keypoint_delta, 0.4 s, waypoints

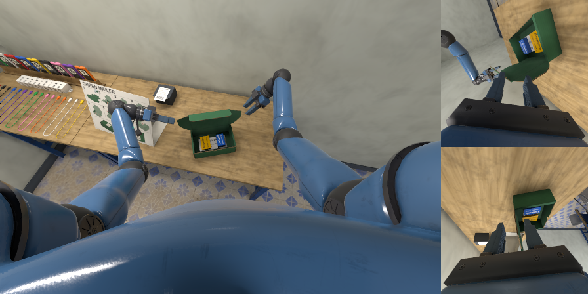R 146 682 561, -55 83 -10, 18 1 -98, 40. L -241 645 458, 89 45 4, -41 75 52, 40. Base. Camera 879, 0 90 44, 100 0 0

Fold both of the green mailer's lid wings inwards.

R500500500 L504482512450539527443600480 B500500500
